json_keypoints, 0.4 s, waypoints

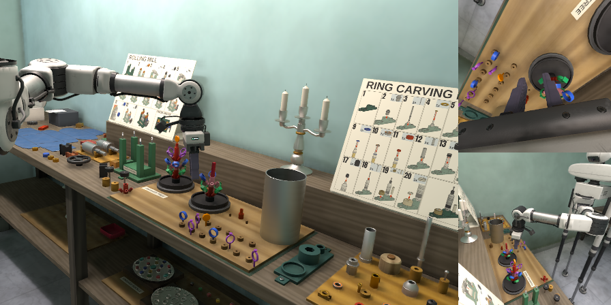R 738 -65 119, 1 -10 -99, 68 73 -7, 28. Camera -34 -705 461, 80 54 -27, 58 -81 7
{"arm": {"points": [737.6, -53.1, 238.4, 721.9, -82.8, 120.7, 754.7, -48.0, 117.3]}}

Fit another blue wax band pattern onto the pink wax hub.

{"arm": {"points": [723.2, -83.2, 208.8, 684.5, -110.4, 96.0, 700.3, -65.5, 89.9]}}
